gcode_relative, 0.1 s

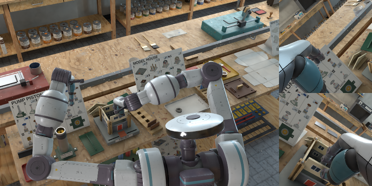R 600 274 169, 10 4 -99, 94 31 11, 1, tips 21 47 153, 33 68 155, 9 69 154. L 661 541 304, 0 0 -100, -100 0 0, 119, tips 22 14 152, 30 -130 154, 6 -130 154. Camera -663 388 1449, 74 -14 -66, -16 -99 3

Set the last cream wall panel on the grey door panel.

T1 G91 G1 X0.0 Y0.2 Z-7.7 A0.0 B0.0 C0.0 S0.0
T2 G91 G1 X-0.1 Y0.0 Z0.0
